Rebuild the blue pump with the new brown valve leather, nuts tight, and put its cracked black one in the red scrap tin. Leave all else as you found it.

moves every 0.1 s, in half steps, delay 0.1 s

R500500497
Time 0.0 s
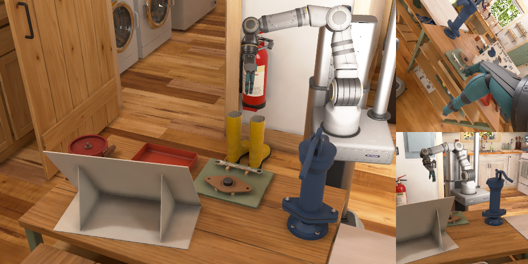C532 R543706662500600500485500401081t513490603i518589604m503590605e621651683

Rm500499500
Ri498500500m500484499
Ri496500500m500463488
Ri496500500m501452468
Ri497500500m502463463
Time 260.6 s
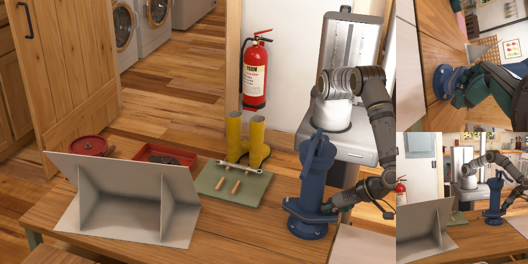C532 R592738521478590538405489470013t514519590i515553592m505537553e620651581

R504500507501348484500t500504500i499502500m500499505
R507502507511348497500t500504500m500499506
R507502507517348508500m500500505
R507506507522354524500t501501501m500501504
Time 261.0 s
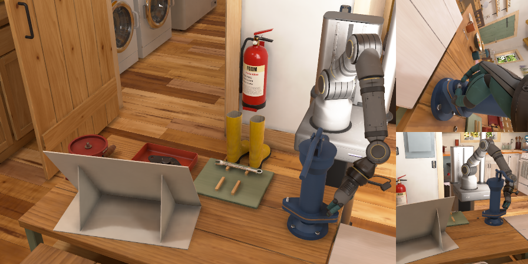C532 R592737520463592514453494412010t514523590i514555592m505536558e617638594

R506506508523362534500i500498500m500501504e455478534
R504508507517388534500t501504501i501495500
R500504503509420525500t500505500i501495500
R499502499503454514500i501495500
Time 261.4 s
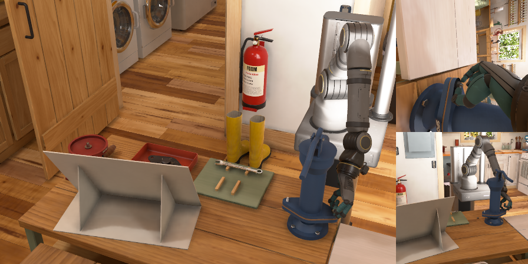C532 R592738520446584491520502402007t515525591i515552592m505537562e611635599

Ri500499500
R499502499501496501500t500498499i500498499
R499502499500506497500t501502498i501495497m500500498
R499502499498534487500t501506496i502492495m500500497
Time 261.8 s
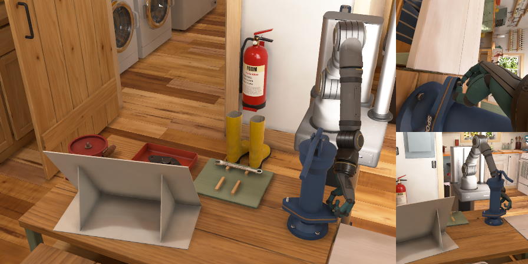C532 R592738520445582484534505406005t515527590i515551592m505537563e609634599

R496500499494568475500t501508496i502491495
R497500500490598465500t501508497i502490496m500500497e539512480
R496500501484614462500i501490496m500500497
R496500501483622472500
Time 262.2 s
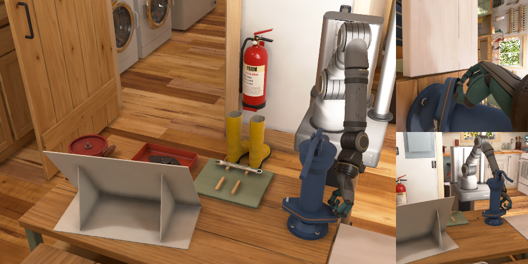C532 R592738520452588499501499400004t514527590i517549591m505537559e614636597

R496502501486628483500i500492496m500500497
R499502501490630493500
R503504503494632497500t503510495m500500498
R504504501500630508500m500500498
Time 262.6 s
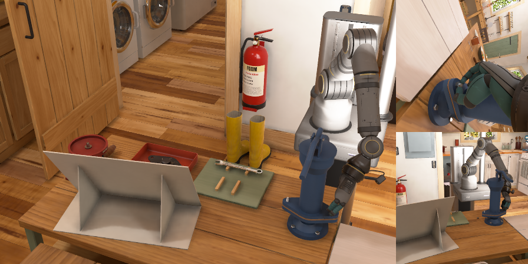C532 R591738521467593518439494421003t513526591i516547591m505537556e617641590

R504504501507628518500m500500498
R504504499514624525500
R503504494522620527500
R503504494520596522500m500501499
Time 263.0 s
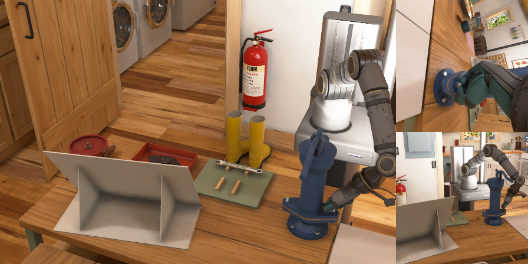C532 R592738522478590536406490468003t511527590i516547590m505537554e619652580

R503504494514564514500t506508496i501496498
R501504496507534507500t504504498i500498499
R500502497503516503500t501499500i500499500m500499501
R499502496501508501500t501498500i500500499
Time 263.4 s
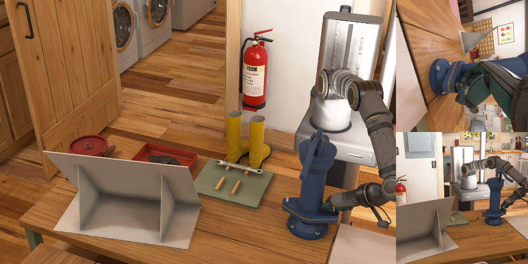C532 R593737523488585551402482507002t510528590i516547590m505538553e619671571

Rt501497500i500500499
R499500499497484497500t501497500i500501499
R499500501489454492500t500496500i500502499
R500498503481424485500t500498501i500503500e513370558
